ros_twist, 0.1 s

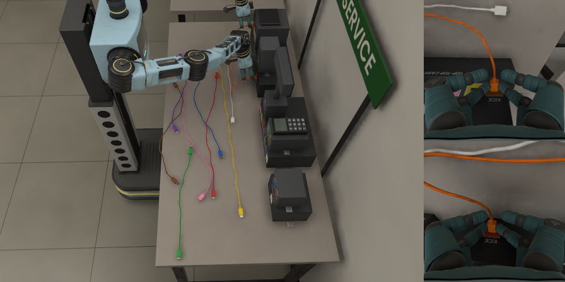R 570 60 37, 27 -14 -95, 4 99 -14, 17, tips 19 -17 109, 19 17 109, -19 8 127, -19 -18 131. L 569 313 135, 23 1 -97, -1 100 1, 17, tips 19 17 109, 19 -16 109, -19 -13 129, -19 14 130. Base. Camera 348 -1064 1270, 2 53 -85, 100 -3 1

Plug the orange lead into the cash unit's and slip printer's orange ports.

right_twist: {linear: {x: 0.000, y: 0.000, z: 0.000}, angular: {x: 0.00, y: 0.00, z: 0.00}}
right_gripper: {position: 0.018}
right_thumb: {thumb_x: 0.000, thumb_y: 0.000, thumb_z: 0.000}
right_index: {index_x: 0.000, index_y: 0.000, index_z: 0.000}
right_middle: {middle_x: 0.000, middle_y: 0.010, middle_z: 0.000}
right_ring: {ring_x: 0.000, ring_y: -0.030, ring_z: 0.000}
left_twist: {linear: {x: 0.000, y: 0.000, z: 0.000}, angular: {x: 0.00, y: 0.00, z: 0.00}}
left_gripper: {position: 0.017}
left_thumb: {thumb_x: 0.000, thumb_y: 0.000, thumb_z: 0.000}
left_index: {index_x: 0.000, index_y: 0.000, index_z: 0.000}
left_middle: {middle_x: 0.000, middle_y: 0.000, middle_z: 0.000}
left_ring: {ring_x: 0.000, ring_y: 0.000, ring_z: 0.000}
cmd_vel: {linear: {x: 0.000, y: 0.000}, angular: {z: 0.00}}
